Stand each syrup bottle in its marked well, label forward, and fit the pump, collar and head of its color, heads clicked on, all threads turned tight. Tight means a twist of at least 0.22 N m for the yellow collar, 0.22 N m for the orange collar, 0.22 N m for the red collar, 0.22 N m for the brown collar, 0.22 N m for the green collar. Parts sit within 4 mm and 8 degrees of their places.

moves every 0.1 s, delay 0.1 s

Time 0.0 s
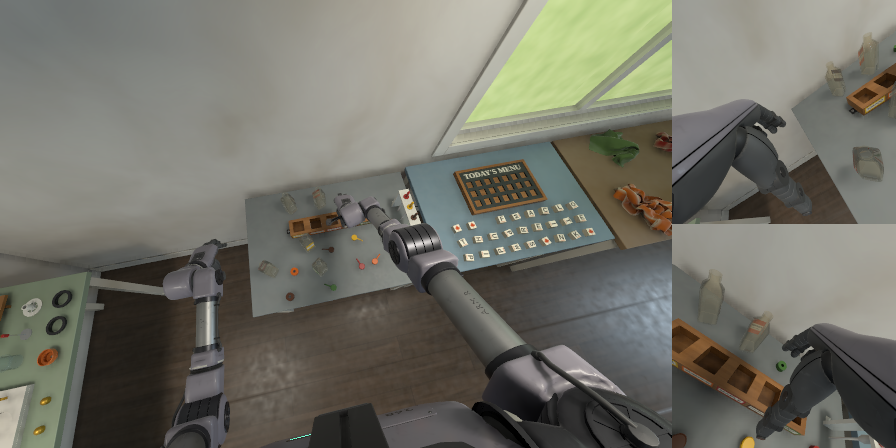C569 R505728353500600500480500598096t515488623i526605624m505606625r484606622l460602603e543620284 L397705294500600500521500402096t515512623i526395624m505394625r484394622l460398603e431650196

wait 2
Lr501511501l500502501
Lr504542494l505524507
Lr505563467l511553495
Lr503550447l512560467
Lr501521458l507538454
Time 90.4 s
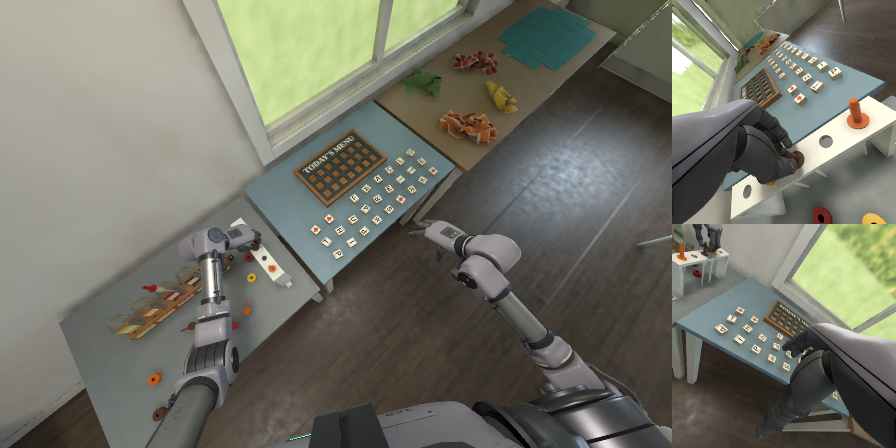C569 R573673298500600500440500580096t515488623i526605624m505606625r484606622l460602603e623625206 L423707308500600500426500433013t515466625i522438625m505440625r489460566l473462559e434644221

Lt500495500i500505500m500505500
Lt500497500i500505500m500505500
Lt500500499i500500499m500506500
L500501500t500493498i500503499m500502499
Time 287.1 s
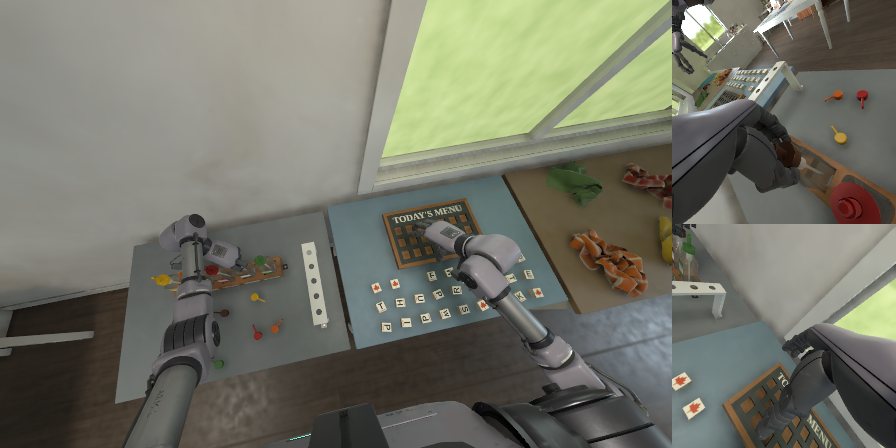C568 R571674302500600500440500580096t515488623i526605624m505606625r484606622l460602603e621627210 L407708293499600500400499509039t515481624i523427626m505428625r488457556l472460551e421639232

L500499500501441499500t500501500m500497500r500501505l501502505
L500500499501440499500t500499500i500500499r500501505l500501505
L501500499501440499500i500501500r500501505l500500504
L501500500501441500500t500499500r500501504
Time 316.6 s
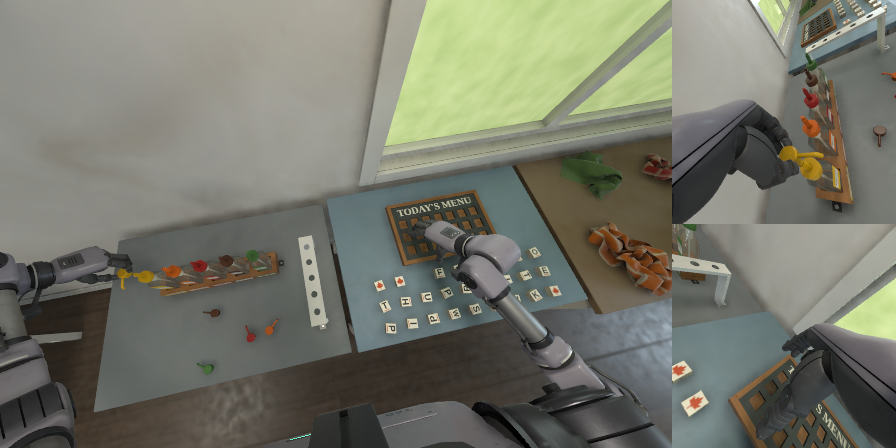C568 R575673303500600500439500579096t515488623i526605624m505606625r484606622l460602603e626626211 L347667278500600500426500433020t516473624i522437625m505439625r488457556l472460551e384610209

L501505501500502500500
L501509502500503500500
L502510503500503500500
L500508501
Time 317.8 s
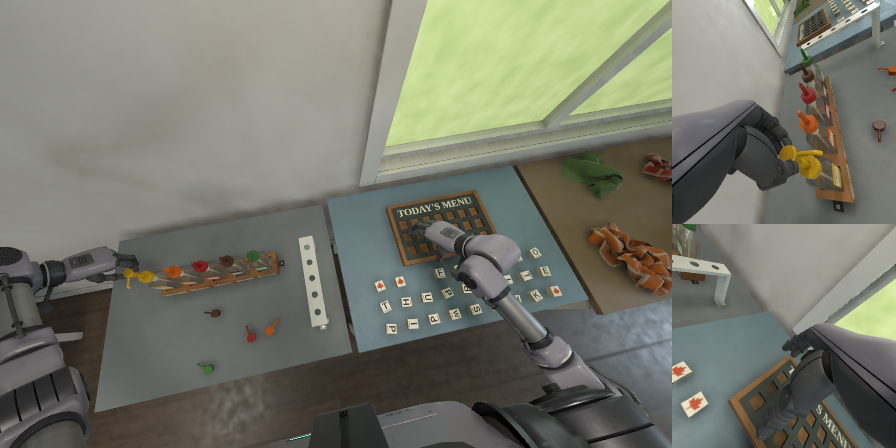C568 R575673303500600500439500579096t515488623i526605624m505606625r484606622l460602603e626626211 L347672279500600500424500436020t517473623i522437625m505439625r488457556l472460551e386612215

L502507498
L502505498
L502501498
L502495498
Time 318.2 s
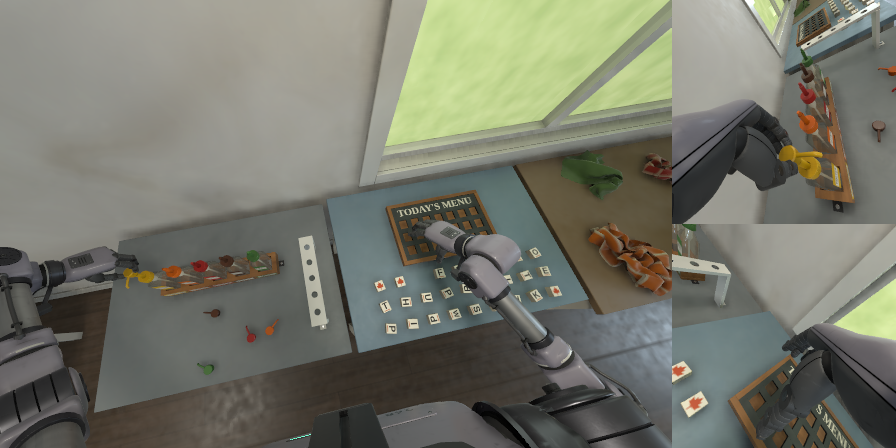C568 R575673303500600500439500579096t515488623i526605624m505606625r484606622l460602603e626626211 L347672279500600500424500435020t515473623i522437625m505438625r488457556l472460551e386612214

L501489499
L499487500
L500490500
L501496500
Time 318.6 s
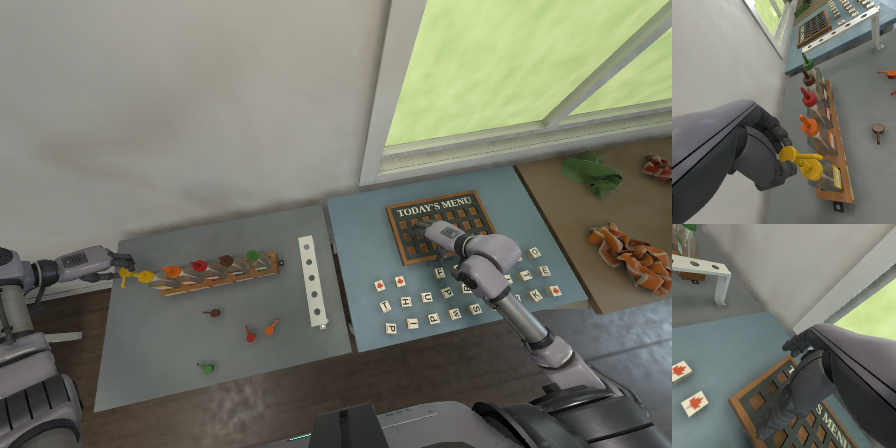C568 R575673303500600500439500579096t515488623i526605624m505606625r484606622l460602603e626626211 L347668279500600500424500435020t514473623i522437625m505438625r488457556l472460551e385611212

L500499500
hold
hold
L500504499500498500500
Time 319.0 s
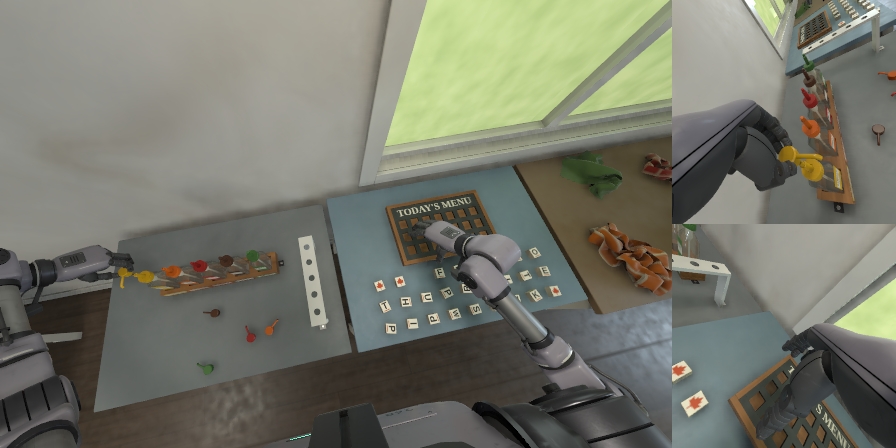C568 R575673303500600500439500579096t515488623i526605624m505606625r484606622l460602603e626626211 L347668279500600500424500435020t514473623i522437625m505438625r488457556l472460551e385611212

L500508499500496500500
L500509499500496500500t511445463
L501507500
L500506500
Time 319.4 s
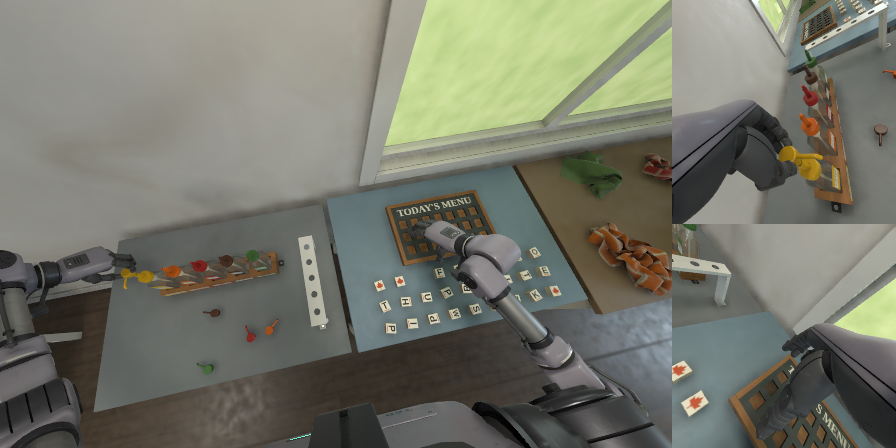C568 R575673303500600500439500579096t515488623i526605624m505606625r484606622l460602603e626626211 L347671278500600500427500432020t515473623i522437625m505438625r488457556l472460551e385612211

L500506500
L500507500
L500508500
L501507500
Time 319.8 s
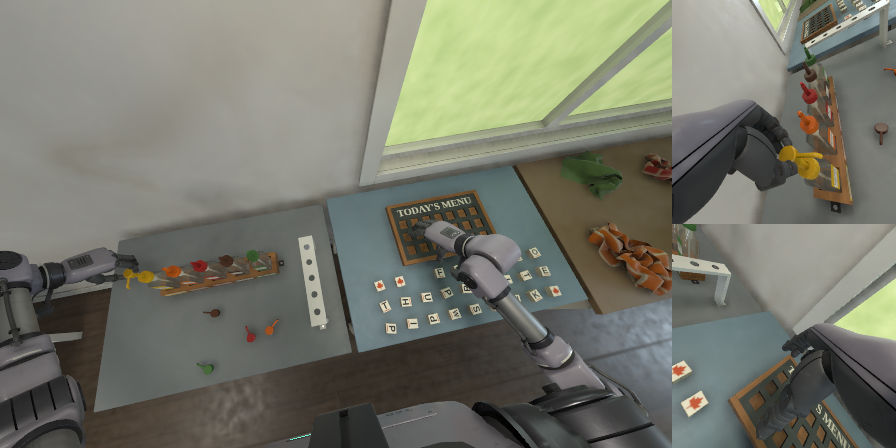C568 R575673303500600500439500579096t515488623i526605624m505606625r484606622l460602603e626626211 L347673278500600500427500432020t515473623i522437625m505438625r488457556l472460551e386612212

hold
hold
L501508499
L501511500
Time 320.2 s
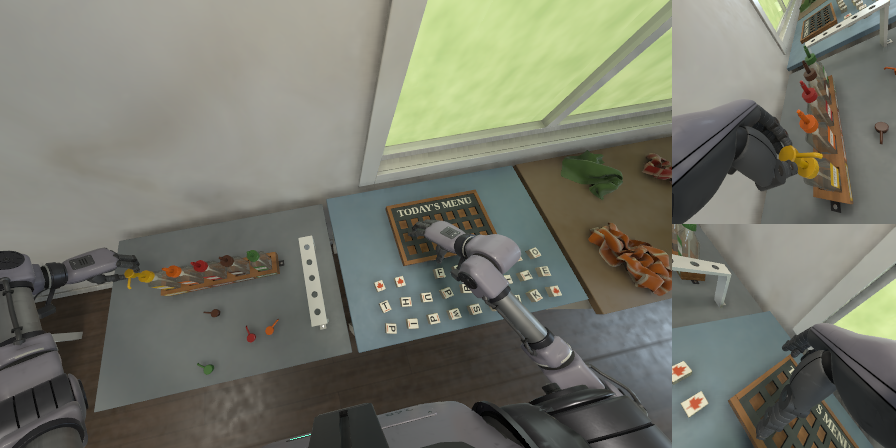C568 R575673303500600500439500579096t515488623i526605624m505606625r484606622l460602603e626626211 L347673279500600500427500432020t515473623i522437625m505438625r488457556l472460551e386612212

L502513499
L503514499
L503515498
hold
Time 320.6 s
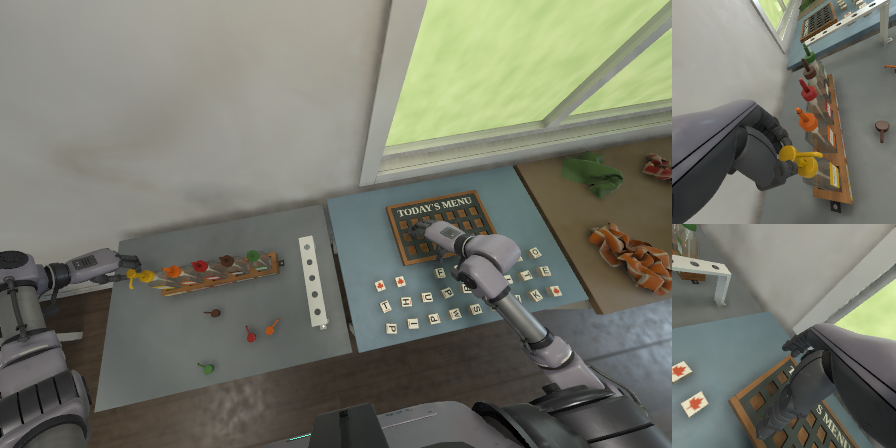C568 R575673303500600500439500579096t515488623i526605624m505606625r484606622l460602603e626626211 L346675279500600500427500432020t516473623i522437625m505439625r488457556l472460551e387613213

L503506498
L503500498
L502499498
L501499499
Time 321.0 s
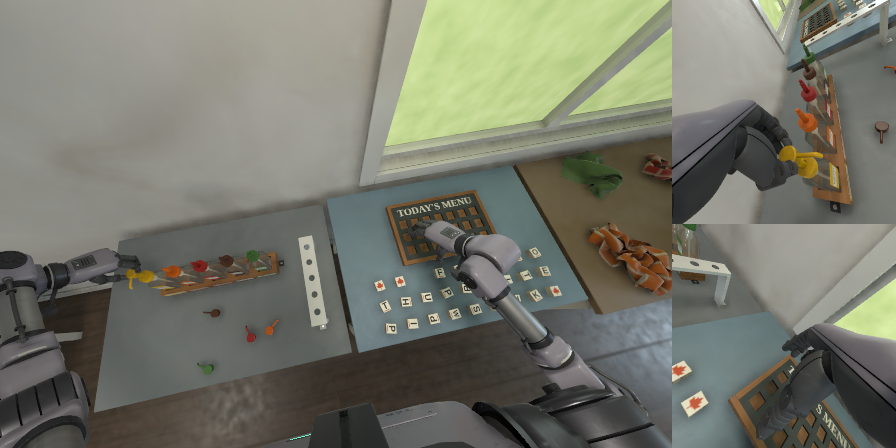C568 R575673303500600500439500579096t515488623i526605624m505606625r484606622l460602603e626626211 L347674278500600500427500432020t516473623i522437625m505438625r488457556l472460551e386613212

hold
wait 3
L500498501
hold
hold
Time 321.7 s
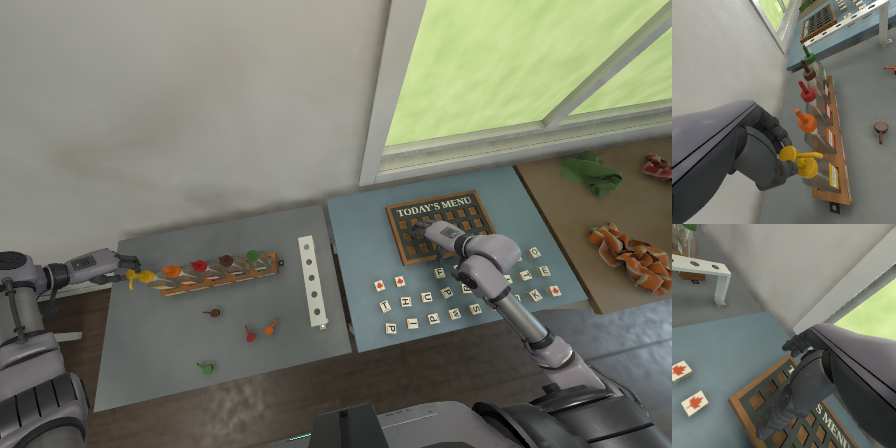C568 R575673303500600500439500579096t515488623i526605624m505606625r484606622l460602603e626626211 L347674278500600500427500432020t516473623i522437625m505438625r488457556l472460551e386613212

L499499500
hold
Lt506452475i498524490m500524487
L499500500t501483495i499508497m500509496
L500501500500499500500t500501500i500500499m500501500
Li500499500m500500499
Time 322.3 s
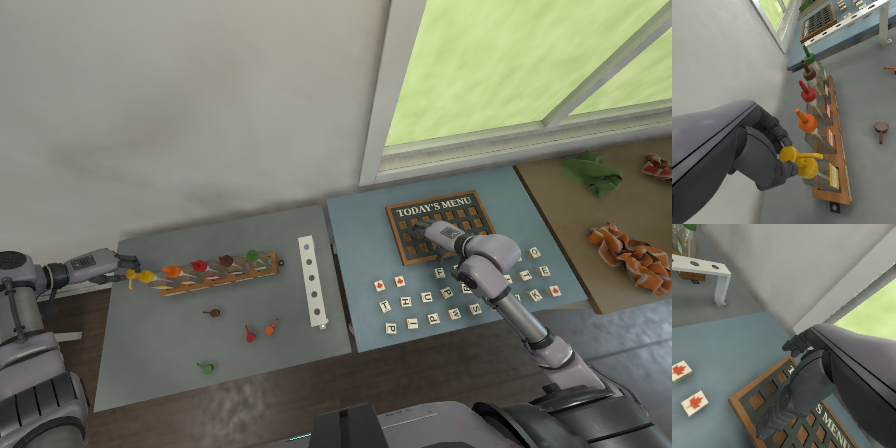C568 R575673303500600500439500579096t515488623i526605624m505606625r484606622l460602603e626626211 L347674278500600500427500432023t515475624i522436625m505437626r488457556l472460551e386613212

L500500500500501500500t501500499m500499499
L500498500i500499500
L500495500t500501499i500497500m500497500
L500491500t500504500i501493500m500493500r500501503l500501503
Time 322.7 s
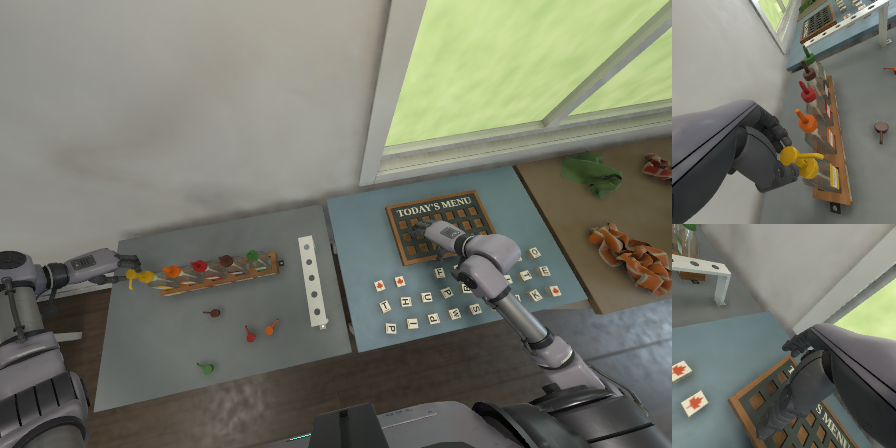C568 R575673303500600500439500579096t515488623i526605624m505606625r484606622l460602603e626626211 L347673278500600500426500432027t516476623i522434625m505436625r488457556l472460551e386612212

L500488498500501500500t499506501i501490500m500490500r500501505l501502505
L502485487500507500500t499507501i501489500m500490500r500501505l501502505
L504487472500513500500t500507501i501491500m500491500r500501505l500501505
L506501455500521500500i500495500r500501504l500500504
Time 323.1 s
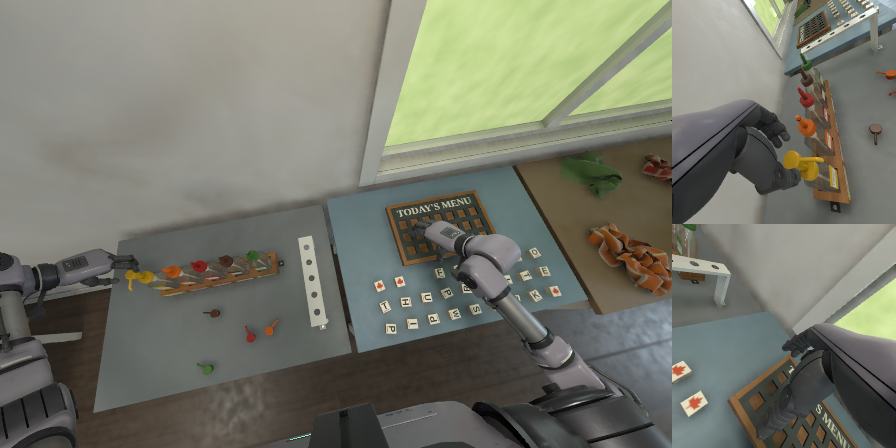C568 R575673303500600500439500579096t515488623i526605624m505606625r484606622l460602603e626626211 L348668273500600500420500439046t515484624i523422625m505424625r488459562l473463556e383610205

L508519445499526500500t500502500i500499500r500501504
L511531441499528499500
L513535440500529499500
L516536441500529499500
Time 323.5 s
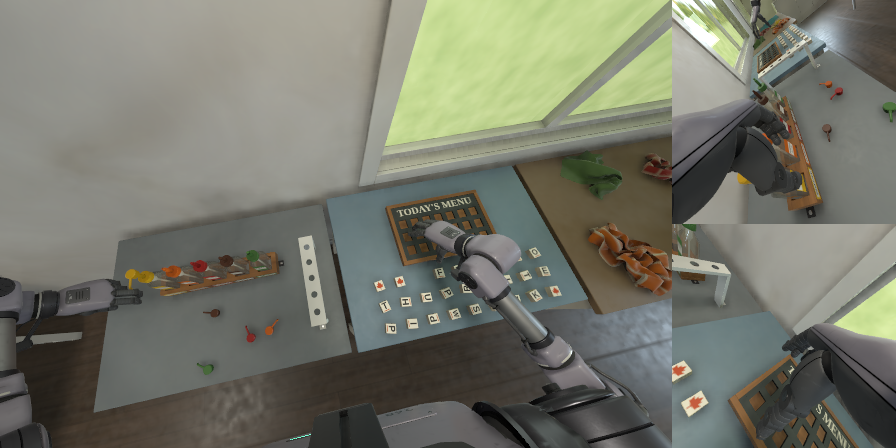C568 R575673303500600500439500579096t515488623i526605624m505606625r484606622l460602603e626626211 L352678250500600500404500474050t515486624i523420625m505421625r489460566l473462559e382608193

L521536444500529500500
L527536448499529500500
L532536451499529500500
L538536455500529500500
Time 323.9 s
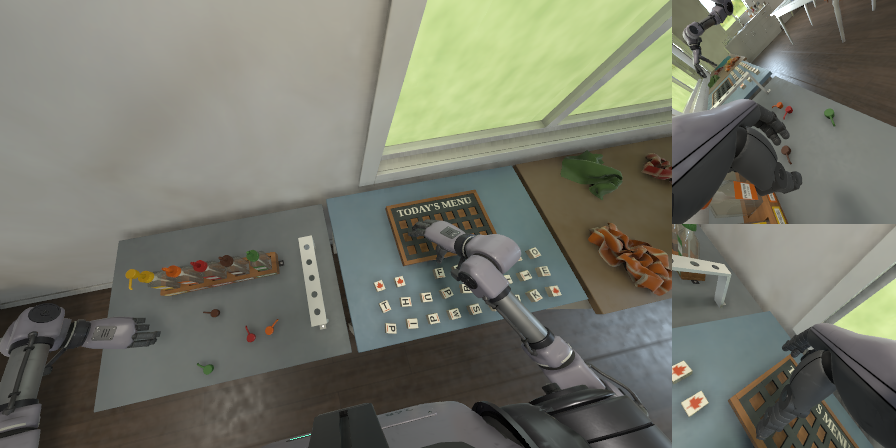C568 R575673303500600500439500579096t515488623i526605624m505606625r484606622l460602603e626626211 L363693228499600500401499515050t515486624i523420625m505421625r489460566l473462559e385610180

L541535459500528500500
L545536461499529499500
L546537463499529499500
L544540467500528500500
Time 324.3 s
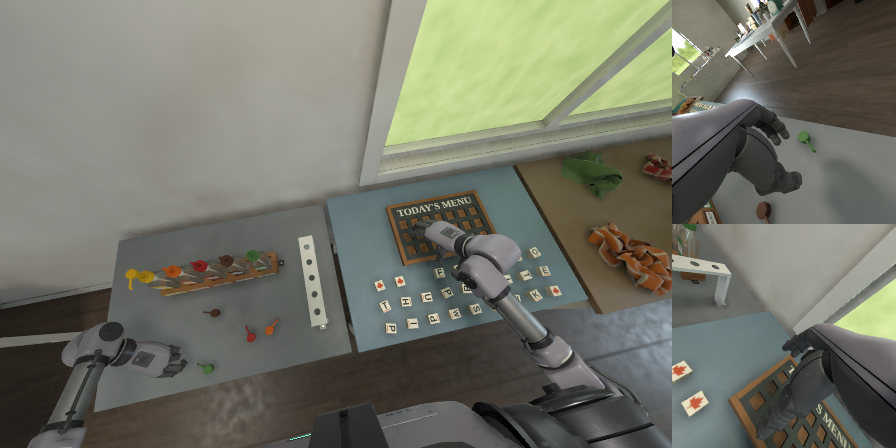C568 R575673303500600500439500579096t515488623i526605624m505606625r484606622l460602603e626626211 L381708213500600500415500553050t515486624i523420625m505421625r489460566l473462559e395619169

L539542471500526500500
L526535482500520500500
L512523492499512501500
L502511498499506501500
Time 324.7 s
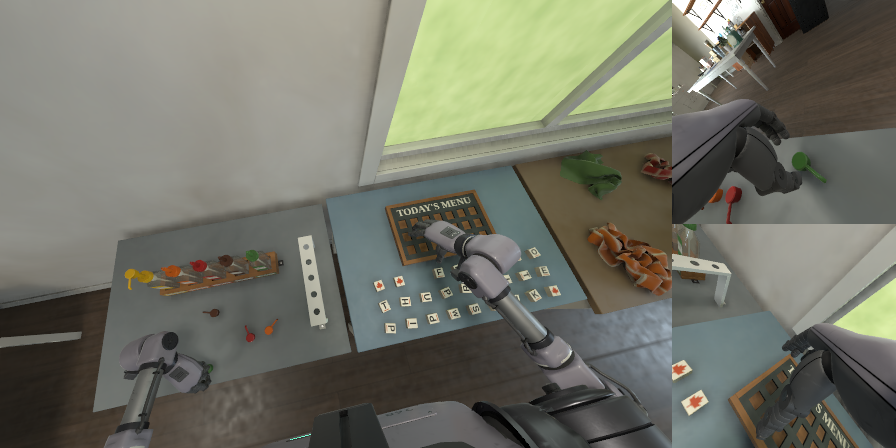C568 R575673303500600500439500579096t515488623i526605624m505606625r484606622l460602603e626626211 L392722204500600500434500575050t515486624i523420625m505421625r489460566l473462559e412632166

hold
hold
hold
L499505501t500496500i500503500m500503500
L499510501t500494500i500505500m500505500
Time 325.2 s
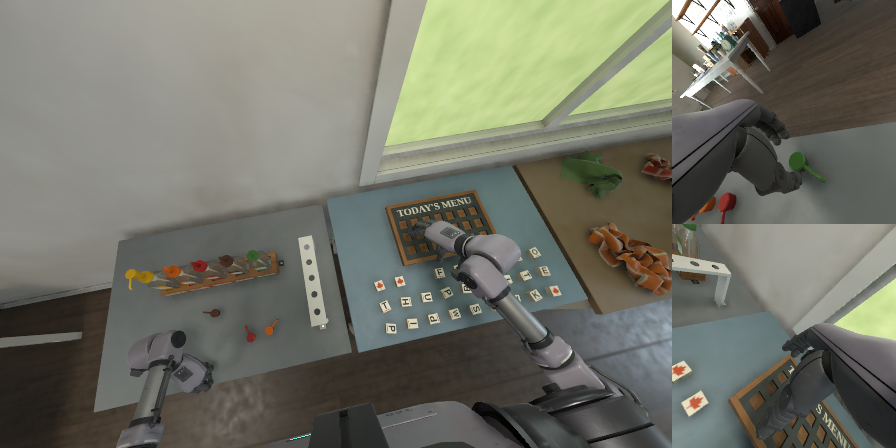C568 R575673303500600500439500579096t515488623i526605624m505606625r484606622l460602603e626626211 L392723204500600500436500577050t515486624i523420625m505421625r489460566l473462559e413633167

L501514501
L501515500t500496500i500505500m500505500
L500513500t500496500i500505500m500505500
L500510500i500505500m500505500
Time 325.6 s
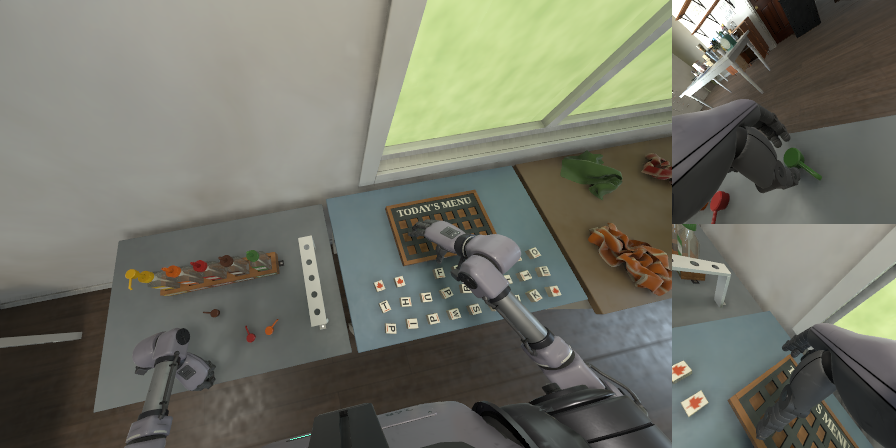C568 R575673303500600500439500579096t515488623i526605624m505606625r484606622l460602603e626626211 L392729204500600500435500576038t515480624i523427625m505427625r489460566l473462559e417637171

Lt500496500i500504500m500505500
Lt500496500i500504500m500505500
Lt500496500i500504500m500505500
Lt500496500i500504500m500505500
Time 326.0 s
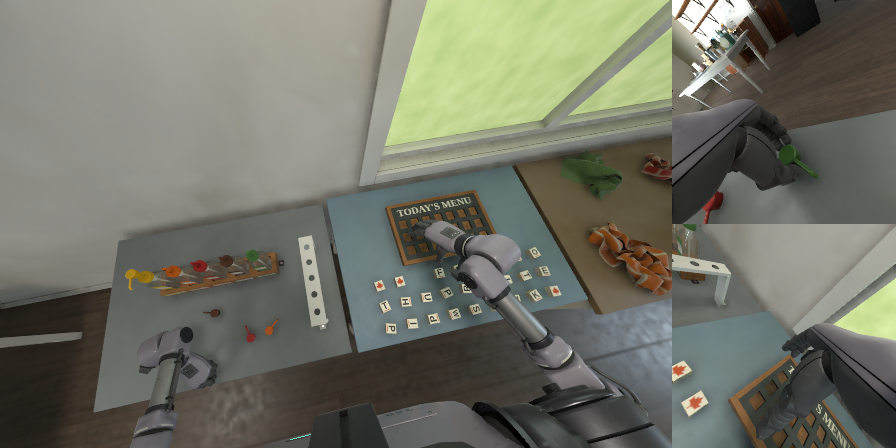C568 R575673303500600500439500579096t515488623i526605624m505606625r484606622l460602603e626626211 L392730204500600500436500576028t515475624i522432625m505433625r489460566l473462559e417638172

Lt500501500i500505500m500501500
Lt500498500i500501500
Lt502474492i499511497m500511495r500500499l500500499
Lt506454477i498521491m500522489r500500497l500500497
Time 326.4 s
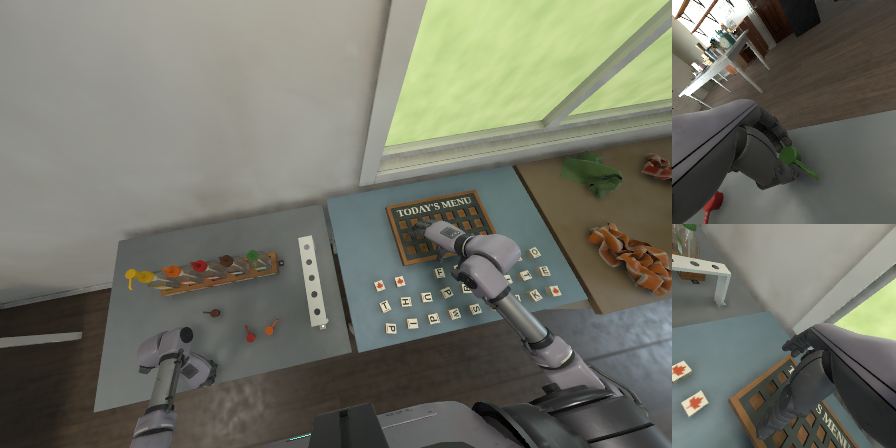C568 R575673303500600500439500579096t515488623i526605624m505606625r484606622l460602603e626626211 L392730204500600500436500576026t515475625i522435626m505435625r489460566l473462559e417638172

L500496500i498522491
L500489502501499500500t506457478i498524490m500523488r500500497
L502475508501492500500i498525490m500524488r500500497l500500498
L507464517500483500500t506457477l500500498
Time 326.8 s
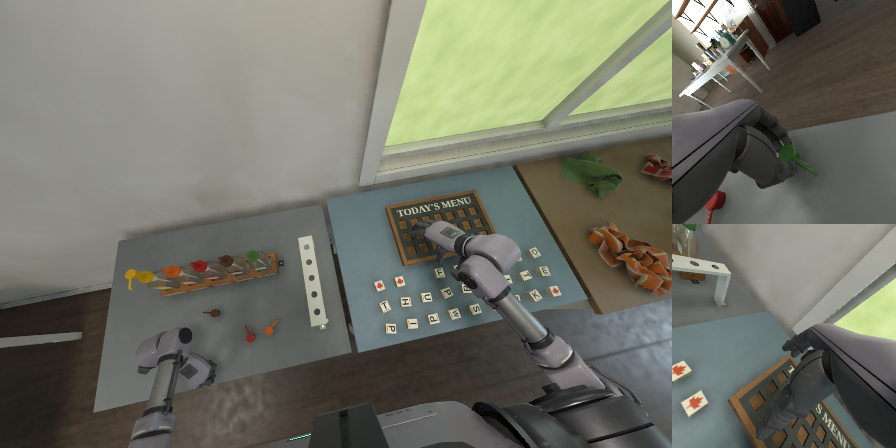C568 R575673303500600500439500579096t515488623i526605624m505606625r484606622l460602603e626626211 L393727205500600501434499575021t515471624i522434625m505435625r489459562l473462556e414635169

L513460531500474500500t507454474i498527489m500526487r500500497l500500498
L519460543500469499500t508449468i498530486m500528484l500499498
L523462549500467499500t509446463i497532484m500531482r500499497l500499498
L524463552500466499500t509446462i497533484l500499498
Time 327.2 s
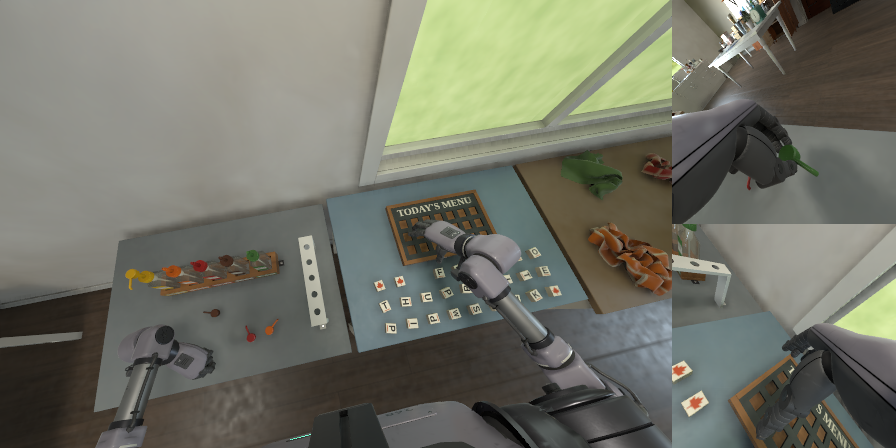C568 R575673303500600500439500579096t515488623i526605624m505606625r484606622l460602603e626626211 L398711218499600500412499547021t515470624i522435625m505436625r488459559l473462553e403626167

L525464553500465499500r500499498l500499498
L524465553501465499500r500499498
L524466554501465499500
L524466554501465499500
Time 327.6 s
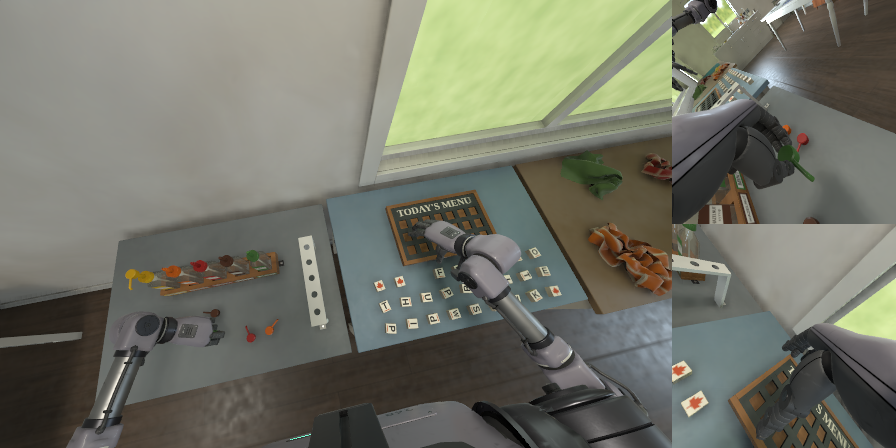C568 R575673303500600500439500579096t515488623i526605624m505606625r484606622l460602603e626626211 L408697239499600500400499501020t510470623i522436625m505435625r488458556l472460551e398622170

L524465554501466499500t516446463i497531485m500532481r500499500l500499500
L524465554501465499500
L525465555501465499500
L525466554501466500500
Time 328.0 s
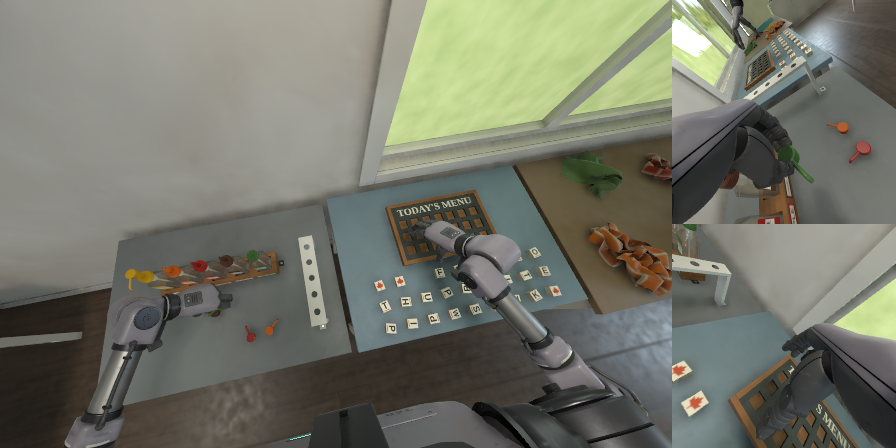C568 R575673303500600500439500579096t515488623i526605624m505606625r484606622l460602603e626626211 L417683261500600499411499454020t512471624i522436625m505435625r488457556l472460551e402628174

L524466554501466500500t514445461
L524466554501465500500
L525471556501466500500
L524479553500468501500
